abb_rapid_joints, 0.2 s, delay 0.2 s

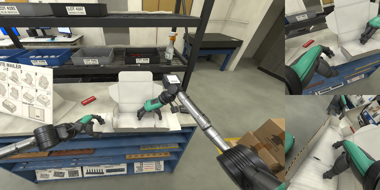R joints 34 22 -24 85 65 -84 -58, 503 -113 215, 3 3 -100, 16 99 3, 96, tips 15 -13 122, 24 106 124, 6 106 125, -10 40 66, -22 39 60. L joints 56 71 -82 121 29 -29 83, 451 146 237, 9 -47 -88, -99 5 -13, 53, tips 15 -13 125, 24 -81 125, 6 -81 125, -10 -40 66, -22 -39 60. Torso joints 322. Base. Head -8 36. Camera 106 -11 710, 77 -11 -63, -14 -99 1
T_ROB_R: MoveAbsJ [34.0,22.5,-23.6,84.7,64.5,-83.9,-58.4], vmax, fine, tool0;
T_ROB_R: g_MoveTo 96.0;
T_ROB_R: Set_thumb [15.0,-13.0,121.9];
T_ROB_R: Set_index [23.7,105.6,124.0];
T_ROB_R: Set_middle [6.4,106.4,125.2];
T_ROB_R: Set_ring [-9.9,40.1,66.2];
T_ROB_R: Set_little [-21.7,38.9,60.0];
T_ROB_L: MoveAbsJ [55.8,70.8,-81.8,121.1,28.9,-29.1,82.5], vmax, fine, tool0;
T_ROB_L: g_MoveTo 53.2;
T_ROB_L: Set_thumb [15.2,-12.9,124.9];
T_ROB_L: Set_index [23.7,-80.8,125.4];
T_ROB_L: Set_middle [6.3,-81.3,125.1];
T_ROB_L: Set_ring [-9.9,-40.0,66.1];
T_ROB_L: Set_little [-21.6,-38.8,59.6];
Set_torso [321.8];
Set_base [0.0,0.0,0.0];
Set_head [-8.1,36.0];

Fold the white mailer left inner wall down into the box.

T_ROB_R: MoveAbsJ [33.8,22.3,-24.5,82.5,63.4,-83.7,-59.0], vmax, fine, tool0;
T_ROB_R: g_MoveTo 88.6;
T_ROB_R: Set_thumb [18.0,-8.0,122.9];
T_ROB_R: Set_index [23.7,105.7,124.0];
T_ROB_R: Set_middle [6.1,87.2,128.1];
T_ROB_R: Set_ring [-9.9,40.1,66.1];
T_ROB_R: Set_little [-21.2,38.7,60.3];
T_ROB_L: MoveAbsJ [48.3,81.5,-79.6,128.5,20.5,-23.6,92.7], vmax, fine, tool0;
T_ROB_L: g_MoveTo 53.0;
T_ROB_L: Set_thumb [16.1,-12.2,124.8];
T_ROB_L: Set_index [23.7,-80.4,125.5];
T_ROB_L: Set_middle [6.4,-81.2,124.8];
T_ROB_L: Set_ring [-10.0,-40.1,65.4];
T_ROB_L: Set_little [-21.4,-38.9,59.6];
